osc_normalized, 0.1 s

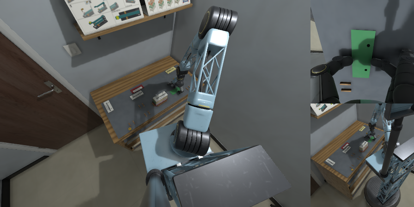R 615 -240 822, 0 0 -100, 95 32 0, 46, tips 0 -37 160, 30 113 166, 0 32 160, -30 114 166. Base. Camera 5 184 1736, 48 -14 -87, -28 -96 0

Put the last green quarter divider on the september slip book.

[-0.006, 0.020, 0.115, 0.000, 0.000, 0.000, 0.59, 0.000, 0.000, 0.000, 0.000, 0.000, 0.000, 0.000, 0.000, 0.000, 0.000, 0.000, 0.000, 0.000, 0.000, 0.000]
